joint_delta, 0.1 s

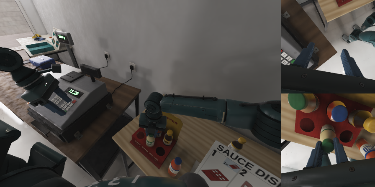R joints 83 -4 -105 81 86 -75 74, 393 98 134, 0 0 -100, 21 -98 0, 25. L joints 96 114 -86 124 107 -85 -47, 276 429 306, 20 -28 -94, -84 -54 -2, 61. Torso joints 487. Base. Camera 108 33 625, 71 30 -64, 39 -92 0

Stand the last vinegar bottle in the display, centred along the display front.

R497499498497498502498494
